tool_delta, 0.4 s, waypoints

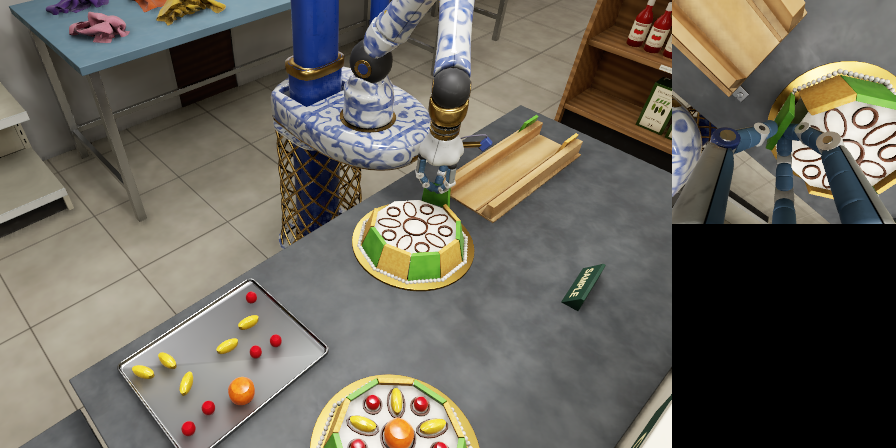R 230 732 898, 4 100 8, -49 9 -86, 5, tips 0 -17 147, 7 4 146, -6 4 146. Base. Camera 1675, 1 69 73, 100 -1 0

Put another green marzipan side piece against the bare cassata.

R500509510498498502495t500505498i494497496m506495497 B500500500
